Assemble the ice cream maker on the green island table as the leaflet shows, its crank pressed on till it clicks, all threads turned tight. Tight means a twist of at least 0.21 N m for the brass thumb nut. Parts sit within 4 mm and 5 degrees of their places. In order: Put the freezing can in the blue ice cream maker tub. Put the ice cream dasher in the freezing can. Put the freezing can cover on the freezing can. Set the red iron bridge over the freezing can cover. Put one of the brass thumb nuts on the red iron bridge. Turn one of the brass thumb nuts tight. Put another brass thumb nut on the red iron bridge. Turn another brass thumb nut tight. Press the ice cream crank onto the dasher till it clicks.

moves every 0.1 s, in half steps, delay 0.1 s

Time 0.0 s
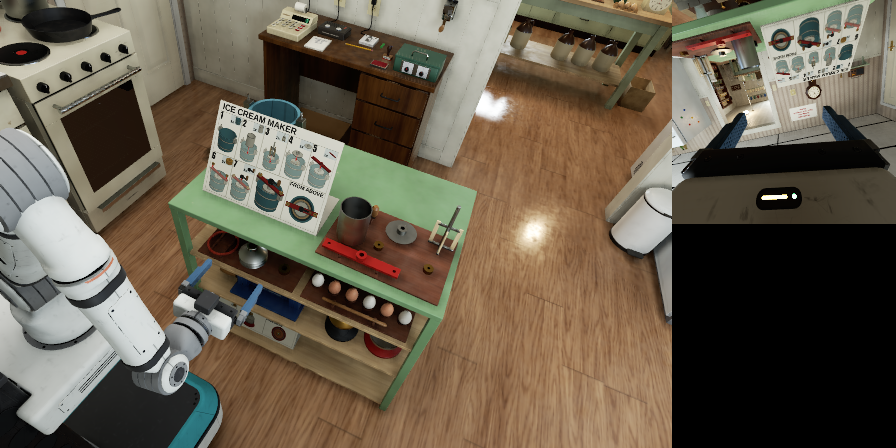C547 R460674373537510592408487538110e407583339

hold
B500500498
B501500492
B503500482
B505500470
B506500459
R500500497 B507500447
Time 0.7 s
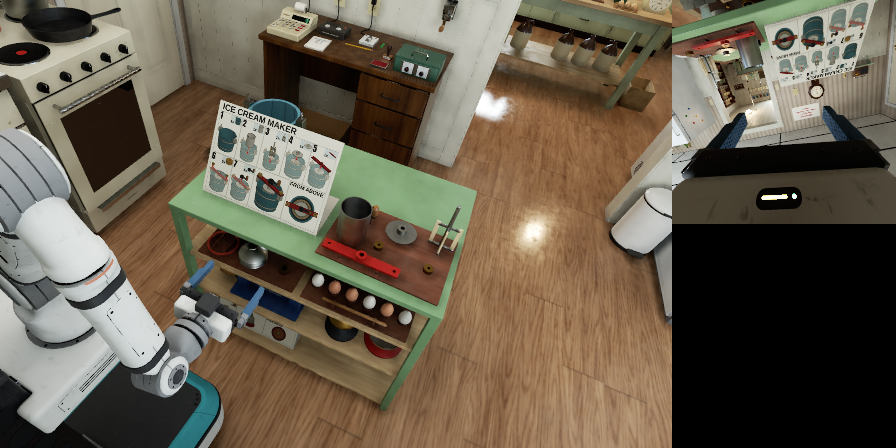C547 R462674370541511591410487542110e408583338

B509500437
B511500425
B512501416
B513500406
B514500396
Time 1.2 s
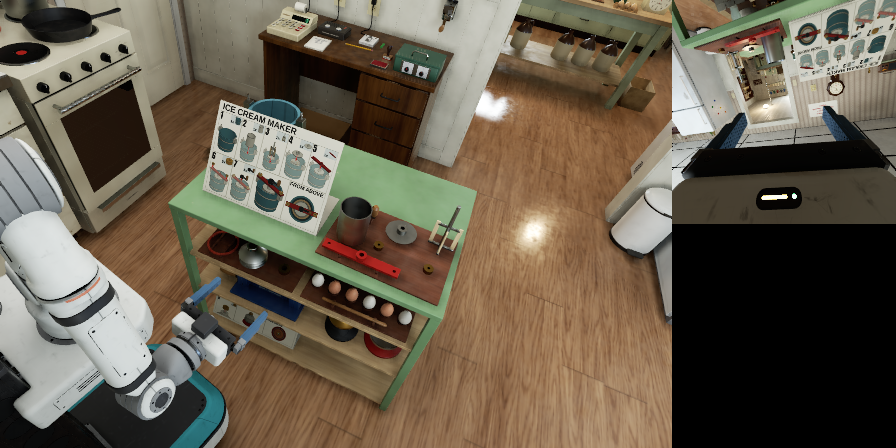C547 R466674358554510584417487555110e408583335

R501500498 B514501389
R498500499500502500500 B514502382
R498500499 B515501374
R503502499 B515502368
B515502365
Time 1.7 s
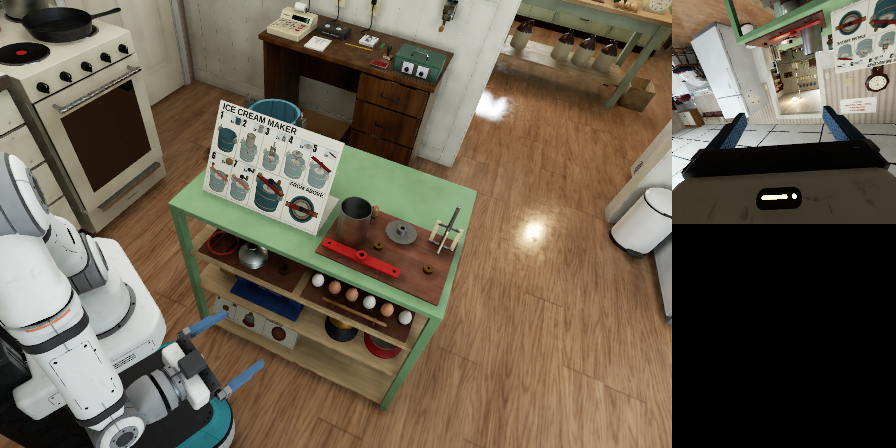C547 R469674335574511566435487575110e407583329

B517500362
B516502362
B514504365
B516501366
B517501371
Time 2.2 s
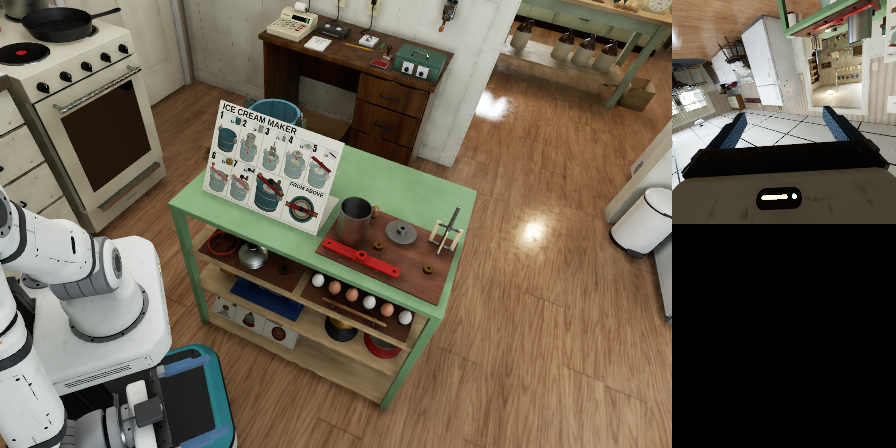C547 R461673309591510540462488591110e402583322

B514506385
B515504388
B514504392
B510508406
R489492511 B510506417
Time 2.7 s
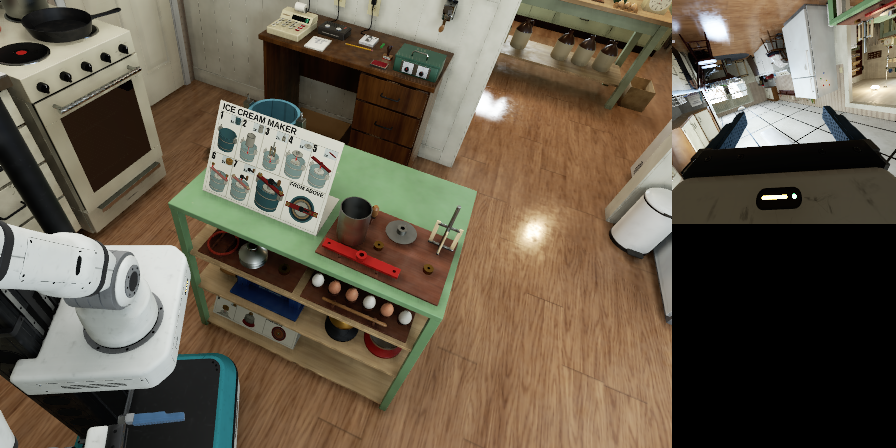C547 R451674286599511513488486598110e395583316

B511504428
B509508440
B508508450
R501500502 B507507460
R505504495500498500500 B505508471
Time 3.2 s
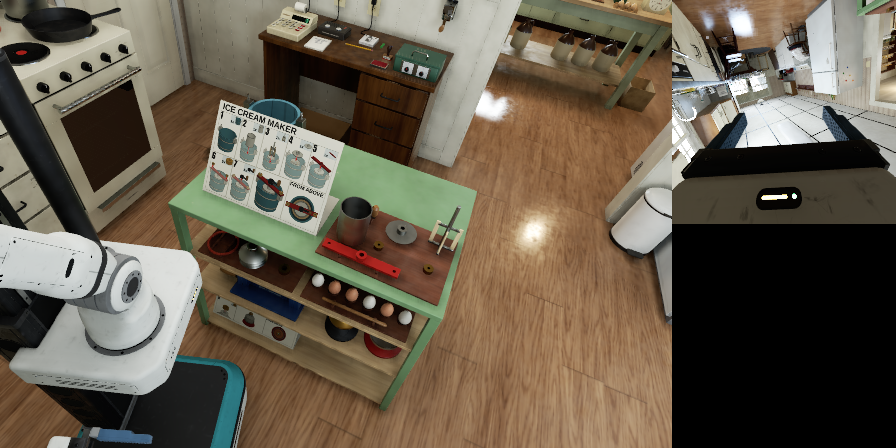C547 R440674276599511497504487599110e389583314

R501498504 B504508483
B505508495
B507509507
B509509520
B511509534
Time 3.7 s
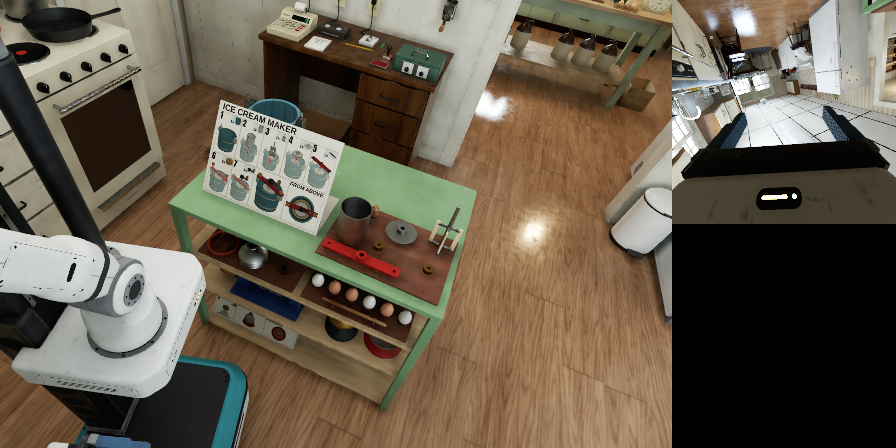C547 R442674277599510498504487599110e391583314

B512509548
R502500501 B514508557
B515508563
B517508570
R502500502 B518507579
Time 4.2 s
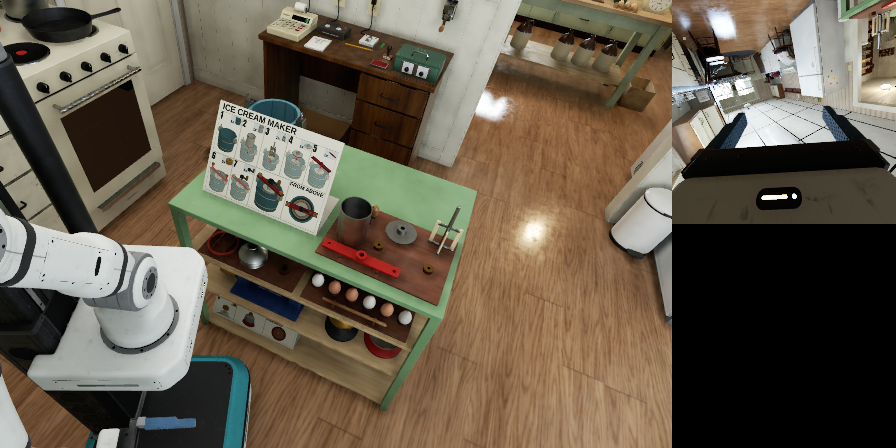C547 R462674288598510514487487598110e406583316

B519506585
B520505591
B521505596
B521503601
B520502606
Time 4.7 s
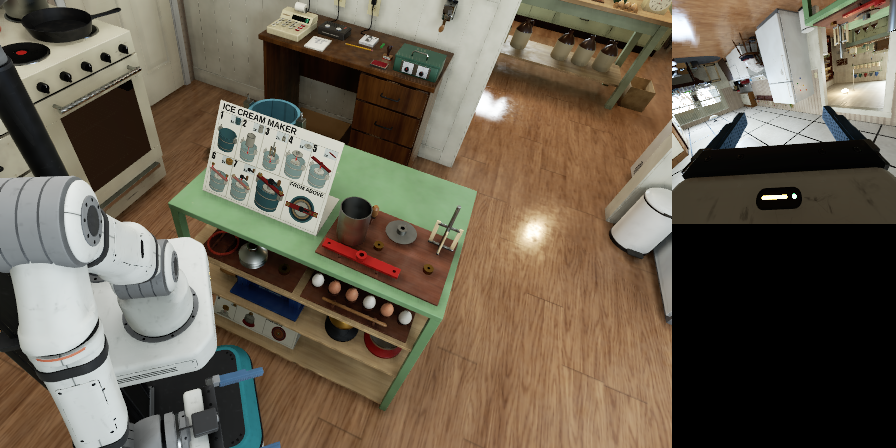C547 R490674313591511540462487591110e429583325

B521504608
B520502607
B518501609
B521505607
B520502600
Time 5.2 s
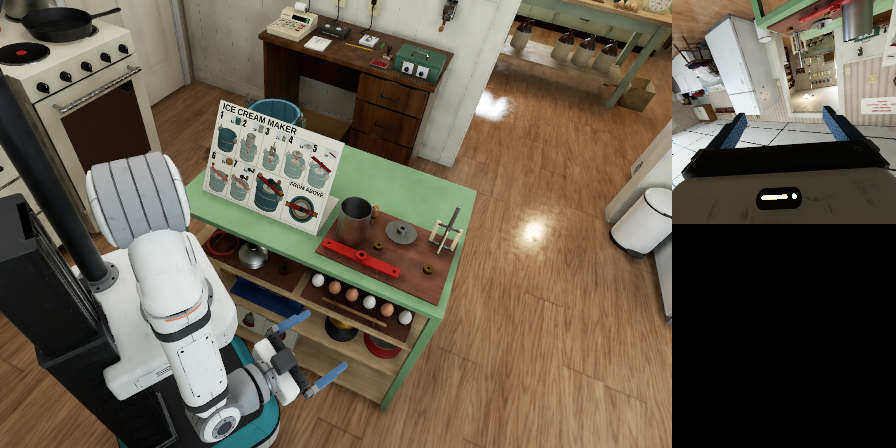C547 R510674345575510565436487576110e446583337

B518498592
B519502590
B517501584
B513497577
B514501573
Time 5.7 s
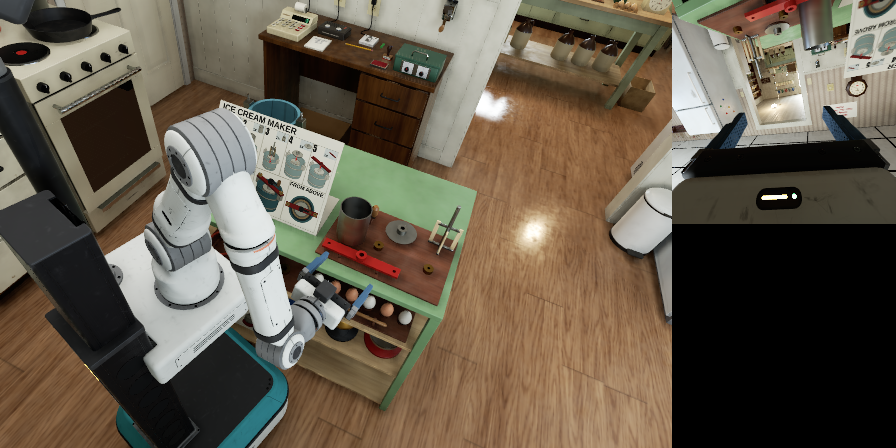C547 R521674381555511583418487556110e462583356

B512501568
R499500504 B509498559
B508499553
B507500546
B504498538
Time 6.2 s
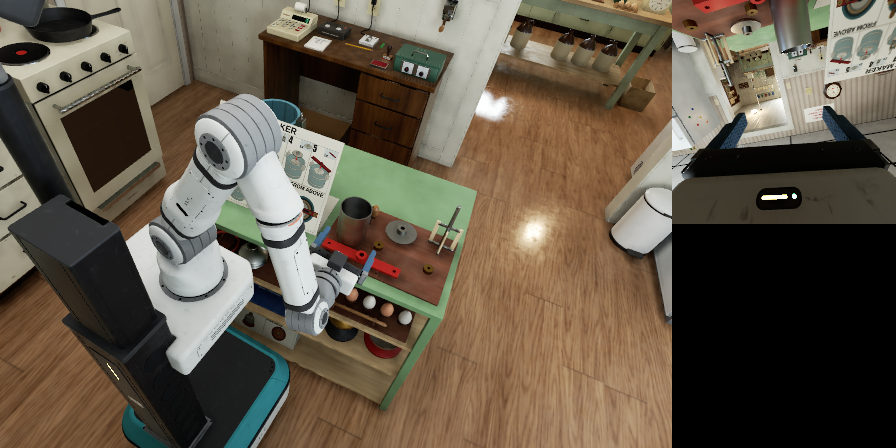C547 R522674404540511591410487541110e469583370

R502500490 B503499529
hold
hold
hold
hold
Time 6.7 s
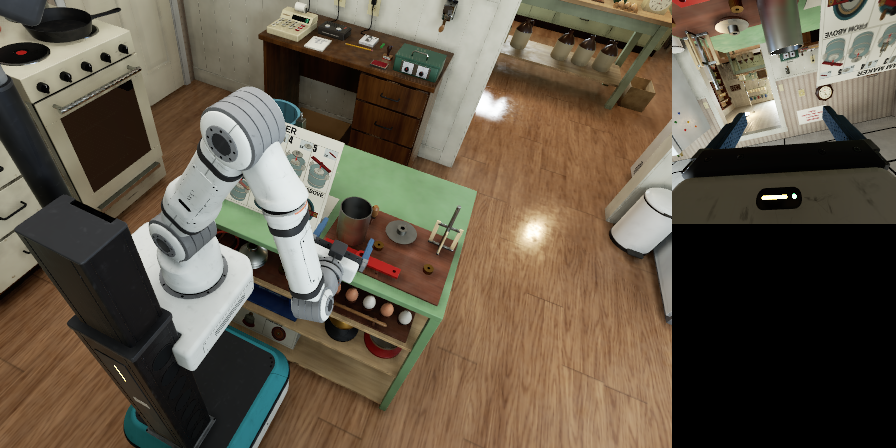C547 R522674409535510593408487536110e470583374

hold
hold
hold
R500500500
hold
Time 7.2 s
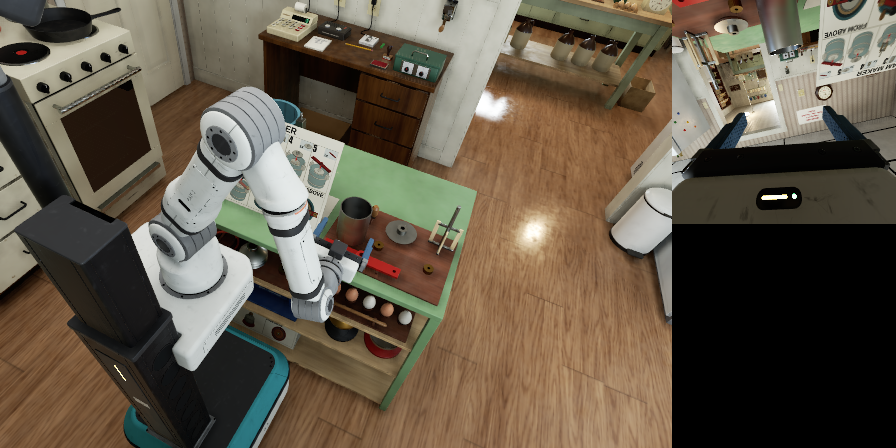C547 R522674410535510593408487536110e470583374

hold
hold
R493504508493496498500 B500500500
R486510515485490496500
R481516524478482494500
R475520531473476490500
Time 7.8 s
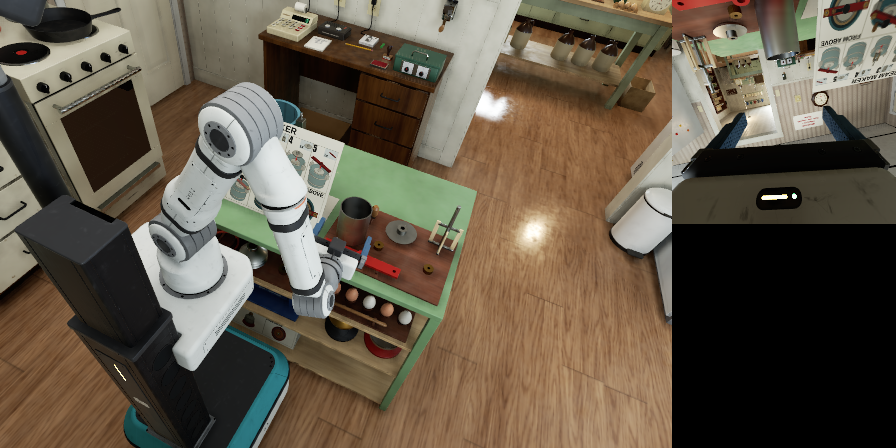C547 R519676412529518594405493531110e468581377

R472524533470472490500
R468522534471470491500
R468522531472468488500
R468524528472466486500
R471524524470464482500
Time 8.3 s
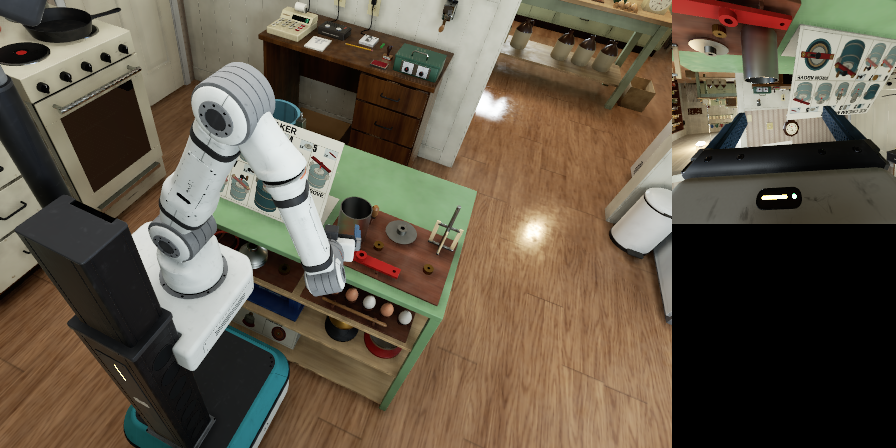C547 R512681420509539592400506507110e465579383

R473524517469462481500
R474524512467462479500
R477524509466460478500
R480522507467458475500
R488518504467458472500
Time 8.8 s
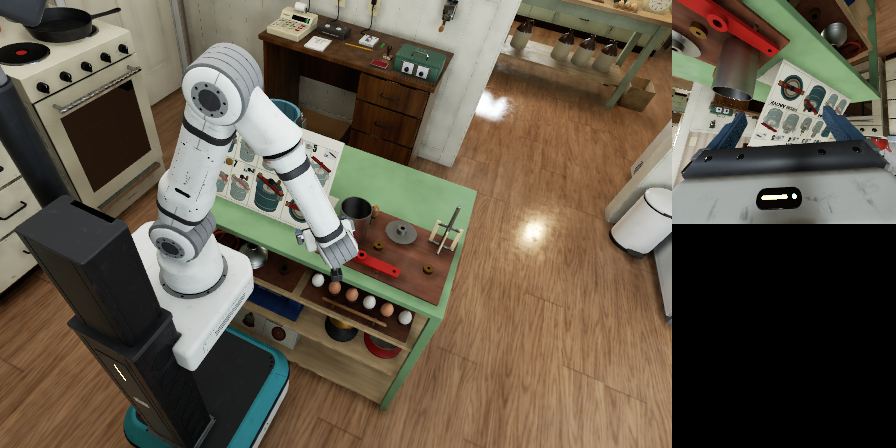C547 R506688424489564576407521468110e460576391

R496514501466456468500
R502510499467454465500
R509506498467450462500
R516502498467450462500
R526492501469450458500
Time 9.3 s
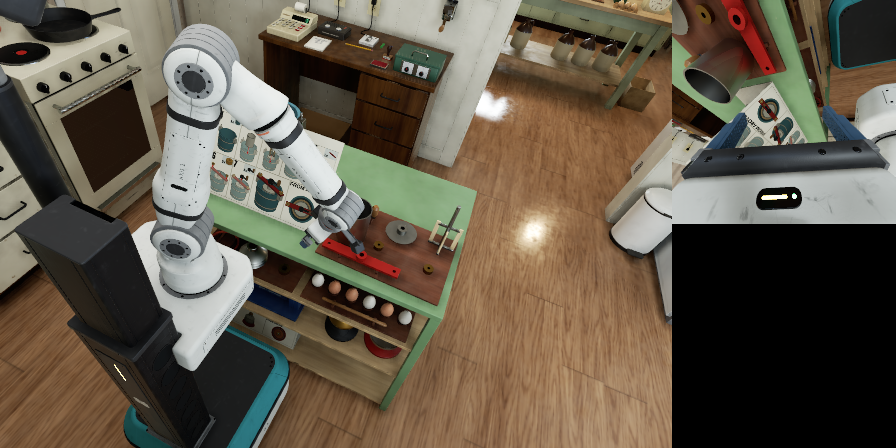C547 R506691424487589543443529423110e449572399

R535482507471448454500
R539474513473448453500
R543468518475448452500
R545458527477446452500
R544450537479446451500
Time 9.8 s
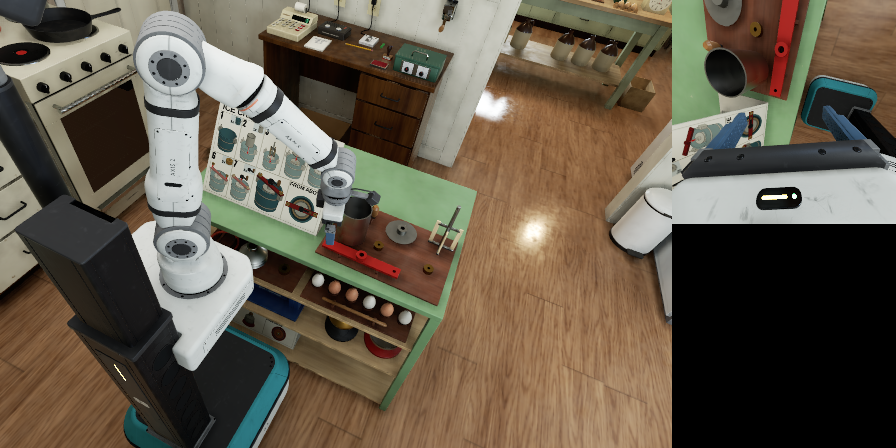C547 R516685427510597521491522403110e440571401

R544446542483450453500
R540448540484456457500
R530460530486468468500
R520474520492480479500
R510488510
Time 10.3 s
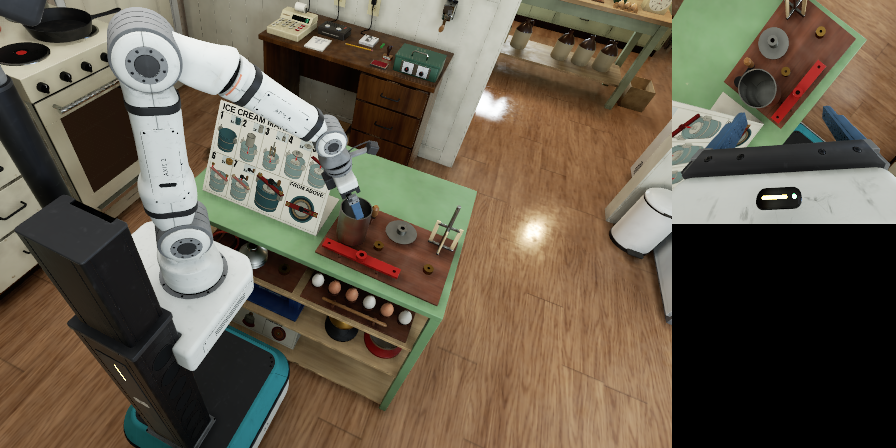C547 R526672436539591515535501406110e430570400

R502496503499498498500
R500500500500500500500
hold
hold
hold
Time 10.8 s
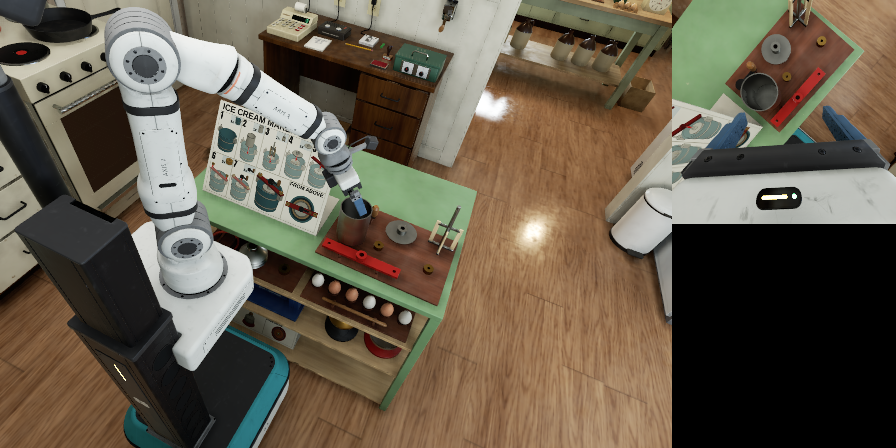C547 R526672437539591515536500407110e429570400

hold
R502514513498498501500
R506530528498494504500
R510550547496490505500
R511564559496488505500
R511566559498486504500
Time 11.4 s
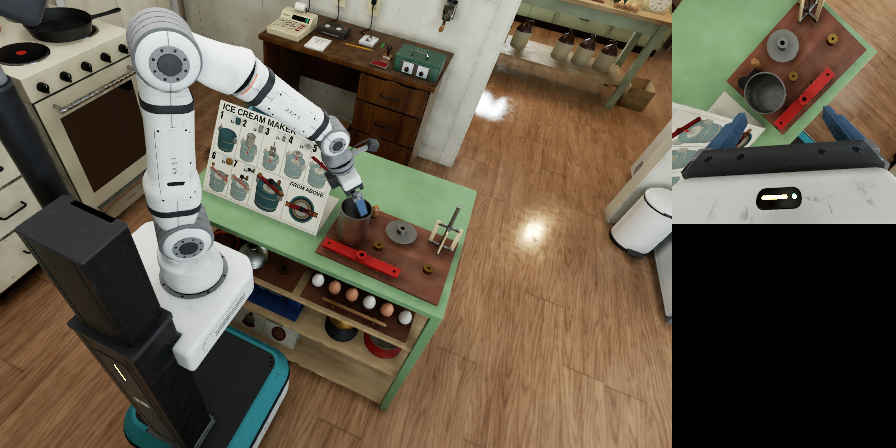C547 R528681445536592515541499409110e440571405

R511562552498488504500
R506546535500492503500
R503530525500494503500
R501512512
hold
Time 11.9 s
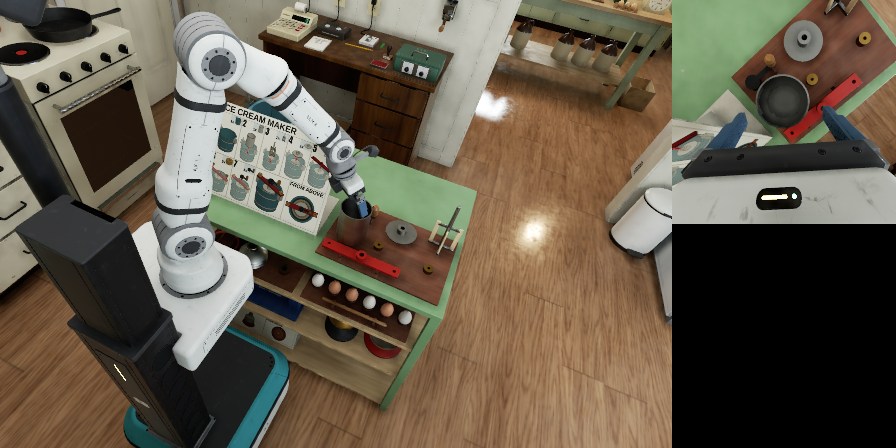C547 R530692454532593516548499412110e451574412

hold
hold
hold
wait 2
R507516502
R512534506
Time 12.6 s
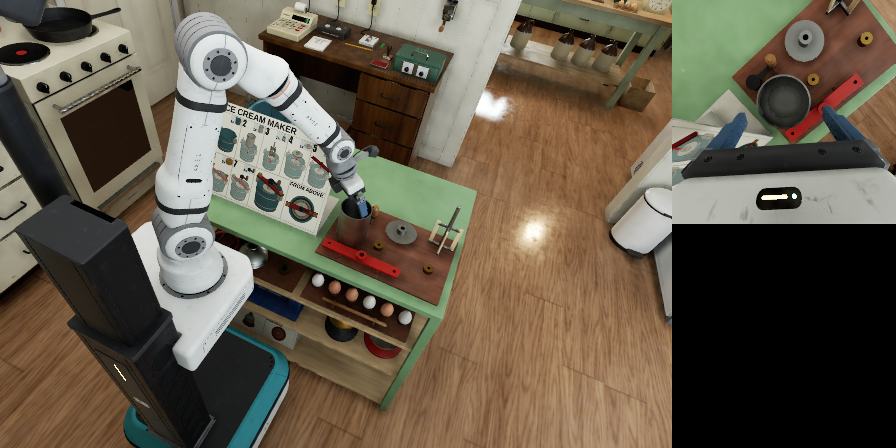C547 R530692454532593517548499412110e453574413

R518548511
R521552512
R517546510
R512538506
R508530504
